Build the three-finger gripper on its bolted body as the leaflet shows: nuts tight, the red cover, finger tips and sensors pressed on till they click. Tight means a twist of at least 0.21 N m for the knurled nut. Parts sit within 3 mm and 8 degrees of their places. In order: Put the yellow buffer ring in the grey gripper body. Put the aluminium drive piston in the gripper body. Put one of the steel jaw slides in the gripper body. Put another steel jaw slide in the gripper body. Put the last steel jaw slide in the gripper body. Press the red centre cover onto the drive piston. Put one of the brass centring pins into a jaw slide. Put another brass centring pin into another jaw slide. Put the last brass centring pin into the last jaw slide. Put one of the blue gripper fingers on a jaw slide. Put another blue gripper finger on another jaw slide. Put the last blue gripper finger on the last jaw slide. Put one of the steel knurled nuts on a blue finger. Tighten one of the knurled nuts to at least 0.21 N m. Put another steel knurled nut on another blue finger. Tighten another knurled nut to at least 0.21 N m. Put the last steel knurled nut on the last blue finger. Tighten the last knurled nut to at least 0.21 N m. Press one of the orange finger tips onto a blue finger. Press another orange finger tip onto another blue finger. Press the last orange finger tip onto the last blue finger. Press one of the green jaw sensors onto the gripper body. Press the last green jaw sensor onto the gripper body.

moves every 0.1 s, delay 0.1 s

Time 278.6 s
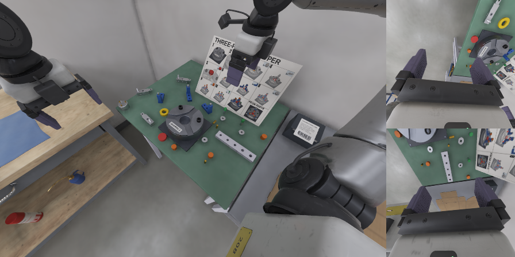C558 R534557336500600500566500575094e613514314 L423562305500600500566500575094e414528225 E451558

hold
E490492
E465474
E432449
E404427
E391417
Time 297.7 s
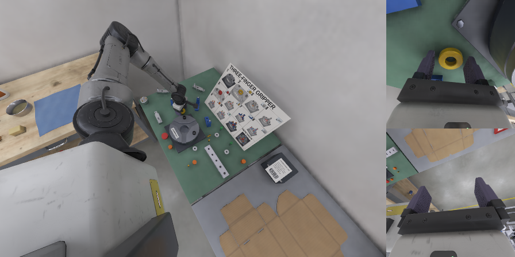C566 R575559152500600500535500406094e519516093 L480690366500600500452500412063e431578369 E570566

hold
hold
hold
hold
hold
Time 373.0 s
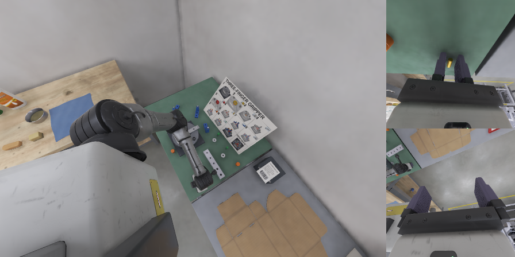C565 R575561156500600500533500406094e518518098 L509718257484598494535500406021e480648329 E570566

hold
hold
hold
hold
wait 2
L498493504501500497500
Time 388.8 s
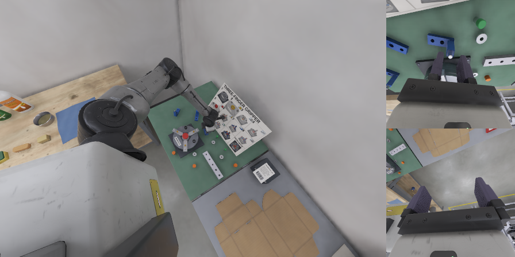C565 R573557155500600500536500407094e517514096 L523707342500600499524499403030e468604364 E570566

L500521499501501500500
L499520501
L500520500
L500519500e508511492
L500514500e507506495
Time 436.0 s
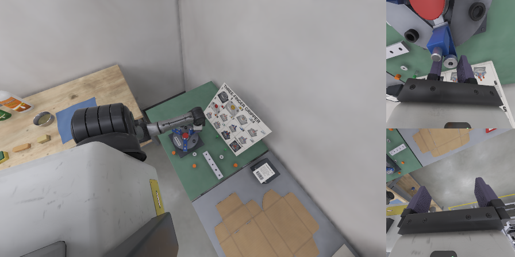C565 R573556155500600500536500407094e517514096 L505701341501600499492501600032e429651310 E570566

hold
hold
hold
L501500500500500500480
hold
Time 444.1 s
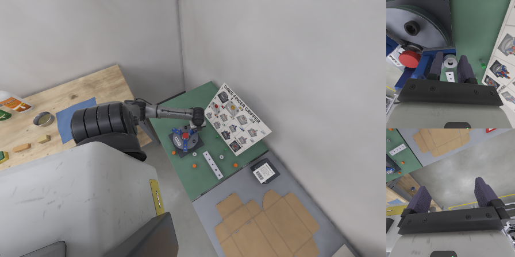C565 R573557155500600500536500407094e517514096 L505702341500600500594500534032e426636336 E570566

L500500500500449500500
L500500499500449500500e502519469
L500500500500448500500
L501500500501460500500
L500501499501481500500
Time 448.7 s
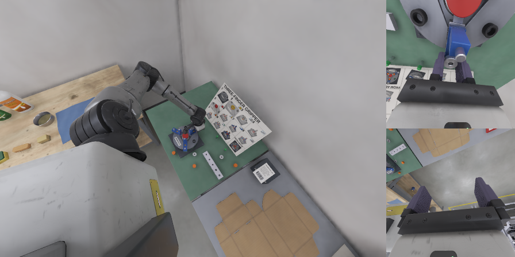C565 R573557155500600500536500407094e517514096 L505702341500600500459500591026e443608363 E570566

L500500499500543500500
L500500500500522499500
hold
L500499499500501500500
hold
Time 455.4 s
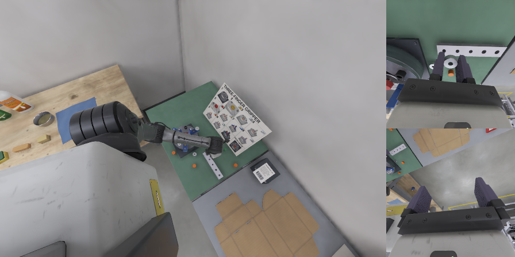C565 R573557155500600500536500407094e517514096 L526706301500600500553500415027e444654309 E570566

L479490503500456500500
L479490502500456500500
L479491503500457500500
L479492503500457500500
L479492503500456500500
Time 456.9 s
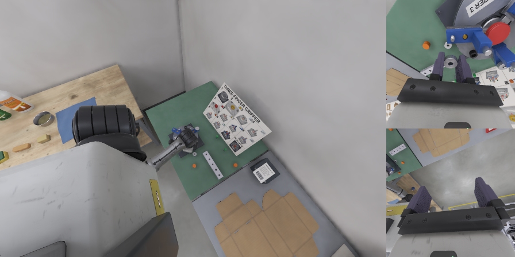C565 R573556155500600500536500407094e517514096 L492694305501600500513500599027e427653255 E570566

L485505502500469501500e490496496
L490507501500478500500e495497495
L495505500500489500500
L499501500500497500500
hold
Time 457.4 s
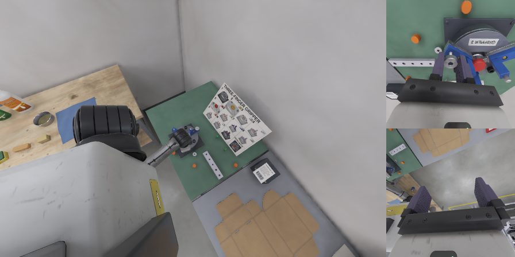C565 R573556155500600500536500407094e517514096 L485697306500600500463500593027e423651252 E570566

hold
L500503501
L501506501
L501507501
L500506500
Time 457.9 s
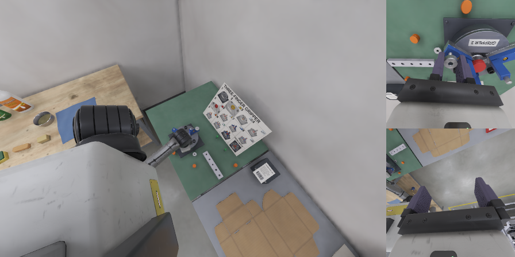C565 R573556155500600500536500407094e517514096 L485698306500600500463500593027e423651253 E570566

L500506500
L500506500
L500504500
hold
hold
L500502500500522500500e484500521
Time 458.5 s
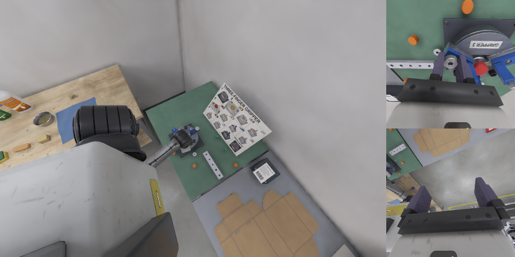C565 R573556155500600500536500407094e517514096 L485700306500600500463500593027e424651253 E570566

L500502500501544500500
L500502501500552500500e469498551
L500502501500553500500
L500502501501554500500e477493557
L500502500501554500500
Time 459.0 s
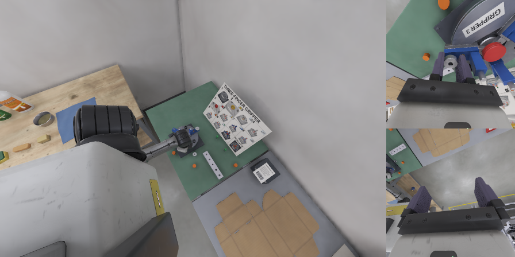C565 R573557155500600500536500407094e517514096 L486701306501600500534500594027e411650272 E570566

L500502501501554500500e487488559
L500502500501553500500
L500502500500553500500
L500502500500554500500e502483556
L500502500500554500500
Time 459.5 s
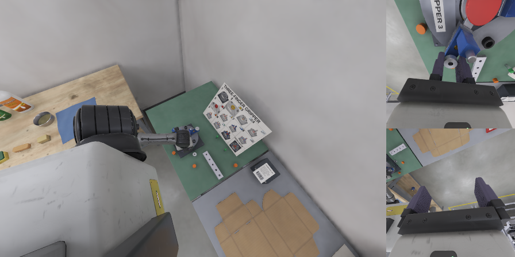C565 R573557155500600500536500407094e517514096 L486701306500600500599500511027e405642309 E570566

L500502500500553500500
L500502500500553500500
L500502500500554500500
L500502500500554500500
L500502500500553500500
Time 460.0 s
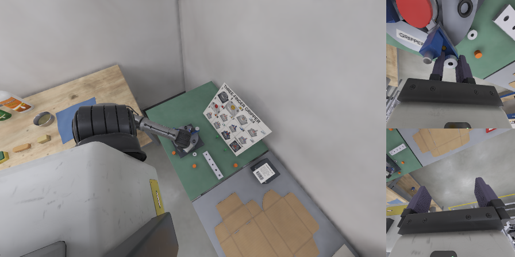C565 R573557155500600500536500407094e517514096 L486701306500600500562500422027e412632333 E570566

L500502500500553500500
L500502500500553500500
L500502500500554500500
L500502500500554500500
L500502500500553500500
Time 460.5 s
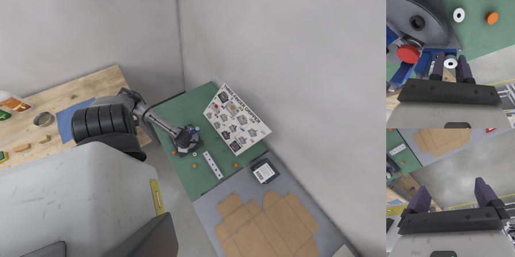C565 R573557155500600500536500407094e517514096 L486701306500600500467500406027e422625346 E570566

L500502500500553500500
L500502500500554500500
L500502500500554500500
L500502500500554500500
L500502500500553500500
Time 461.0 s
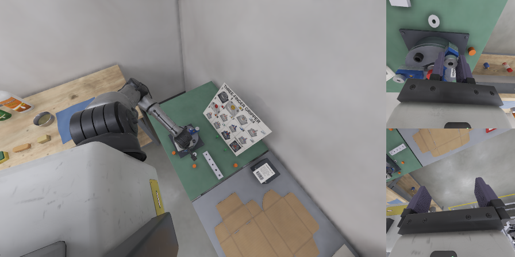C565 R573557155500600500536500407094e517514096 L486701306500600500405500468027e428620353 E570566

L500502500500553500500
L500502500500554500500
L500502500500554500500
L500502500500553500500
L500502500500553500500
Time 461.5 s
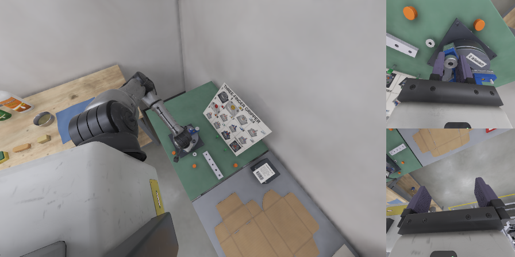C565 R573557155500600500536500407094e517514096 L486701306500600500422500563027e435616357 E570566

L500502500500554500500
L500502500500554500500
L500502500500554500500
L500502500500553500500
L500502501500550500500
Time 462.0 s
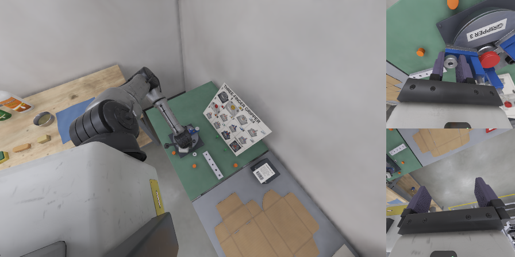C565 R573557155500600500536500407094e517514096 L486701306500600500522500598027e443612361 E570566

L500502501500531500500
L500502500500511500500
hold
hold
L500502500500500500510
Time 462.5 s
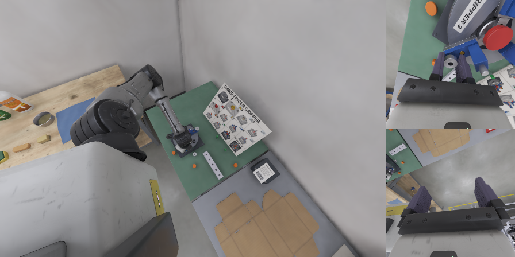C565 R573557155500600500536500407094e517514096 L486701306500600500556500583027e445611362 E570566

L500502500500500500506
hold
hold
hold
hold
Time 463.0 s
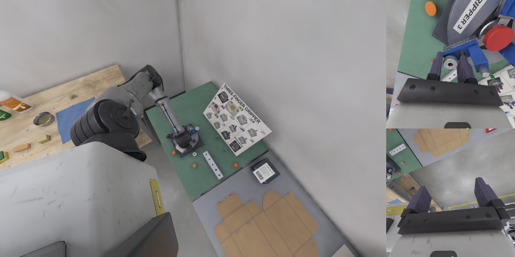C565 R573556155500600500536500407094e517514096 L486701306500600500556500583033e445611362 E570566

L500500500500497500500
L500500500500478500500
L500500500500458500500
L499501500500449500500
L499500500500447500500
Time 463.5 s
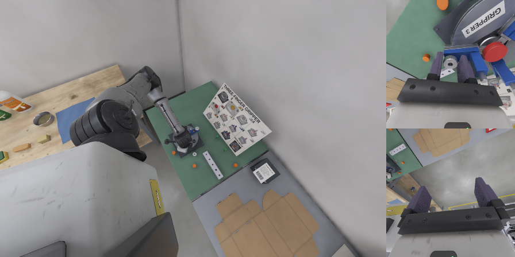C565 R573556155500600500536500407094e517514096 L486701306500600500517500599033e443612361 E570566

L500500500500447500500
L500500500500447500500
L500500500500447500500
L500500500500448500500
L500500500501448500500
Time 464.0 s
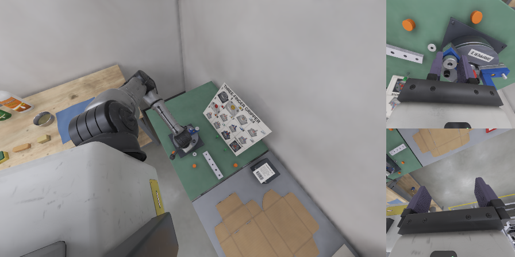C565 R573557155500600500536500407094e517514096 L485701306500600500425500566033e436615358 E570566

L500500500501447500500
L500500500500447500500
L500500500500448500500
L500500500500448500500
L500500500500447499500
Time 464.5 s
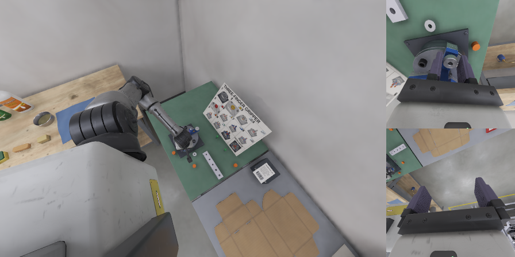C565 R573557155500600500536500407094e517514096 L485701306500600500404500472033e429619354 E570566

L500500500500447499500
L500501499500448500500
L500501500500448500500
L500500500500447500500
L500500500500447500500
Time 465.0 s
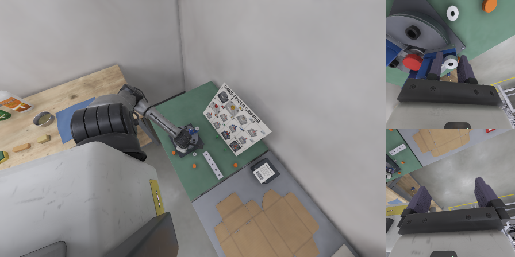C565 R573556155500600500536500407094e517514096 L485702306500600500472500404033e421624347 E570566

L501500500500448500500
L500500500500448500500
L500500499500448500500
L500500499500447500500
L500500500500447500500
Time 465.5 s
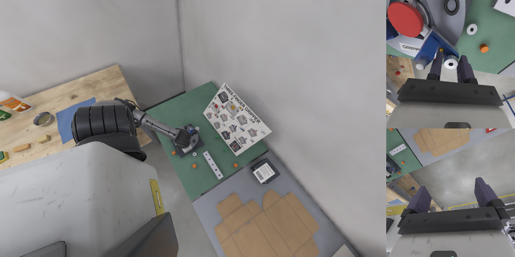C565 R573557155500600500536500407094e517514096 L486701306500600500567500425033e412632333 E570566

L500500500500448500500
L500500500501448500500
L500500499501448500500
L500500499500448500500
L500500500500448500500
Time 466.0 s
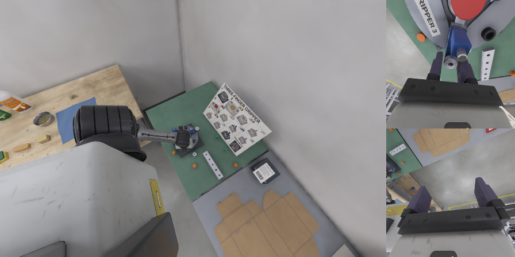C565 R573557155500600500536500407094e517514096 L485701306500600500599500517033e405642309 E570566

L501500500501448500500e504514446
L501500500501447500500
L501500500500447500500
L501501499500448500500e518508446
L501500500501448500500
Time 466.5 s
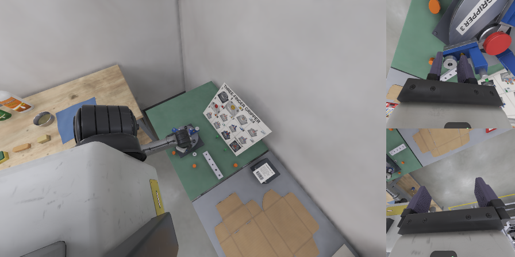C565 R573557155500600500536500407094e517514096 L485701306500600499538501593033e409649278 E570566

L501499501501448500500e527504449
L501500499501452500500
L501500500501470500500
hold
hold
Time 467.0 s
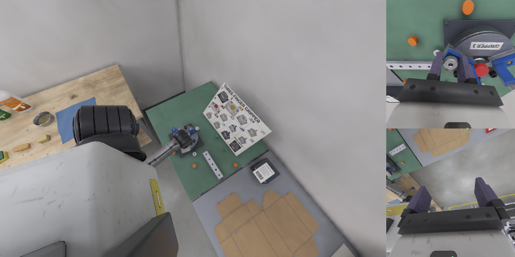C565 R573556155500600500536500407094e517514096 L485701306500600500462500593033e422651254 E570566

hold
hold
hold
L500500500500500500480
hold
hold
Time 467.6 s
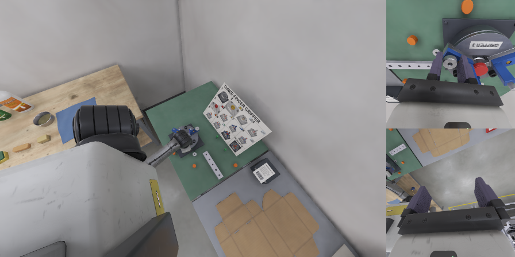C565 R573557155500600500536500407094e517514096 L485701306500600501463499593033e423651254 E570566

hold
hold
hold
L501500500500512500500e490501513
L501500500500533500500
L500500500500548500500e471498546
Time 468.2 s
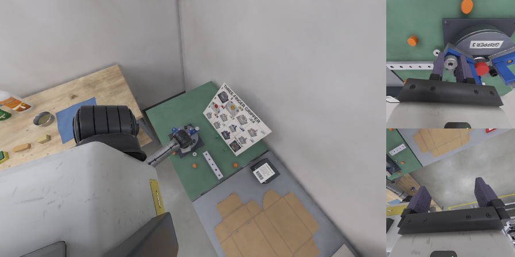C565 R573557155500600500536500407094e517514096 L486701306500600501470499595027e421651256 E570566

L500500500500553500500
L500500500500553500500e476493556
L500500500500553500500
L500500500500553500500
L500500500500552500500e492487557
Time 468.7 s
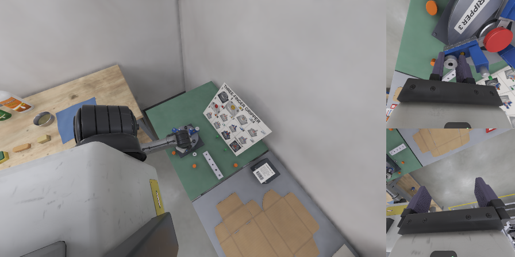C565 R573556155500600500536500407094e517514096 L486701306500600500562500579027e407648284 E570566

L500500500500552500500
L500500500500552500500
L500500500500552500500
L501500500500553500500e510482551
L501500500501553500500
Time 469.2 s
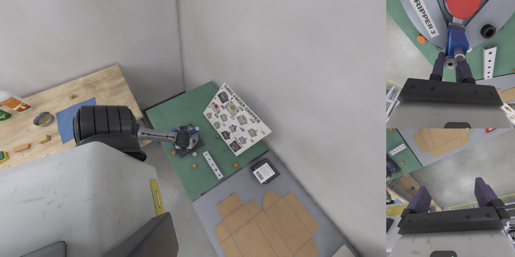C565 R573557155500600500536500407094e517514096 L486701306500600500600500490027e405640313 E570566

L500500500501552500500
L500500500500552500500
L500500501500552500500
L500500501501553500500
L500500501501553500500
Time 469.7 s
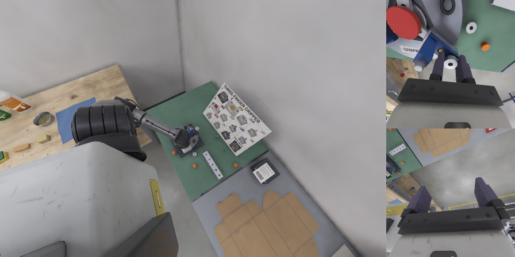C565 R573557155500600500536500407094e517514096 L486702306500600500545500411027e413631336 E570566

L500500501501552500500
L500500501501552500500
L500500501501553500500
L501500501501553500500
L501500501501552500500
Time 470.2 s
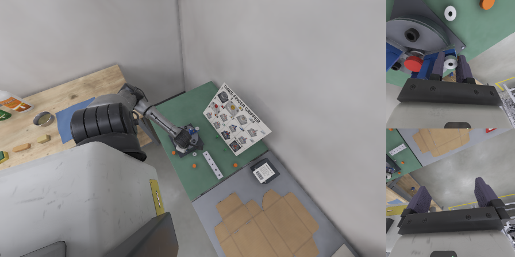C565 R573557155500600500536500407094e517514096 L485702306501600500448500415027e423623348 E570566

L501500501501552500500
L501500501501553500500
L501500501500553500500
L501500501500552500500
L501500500501553500500
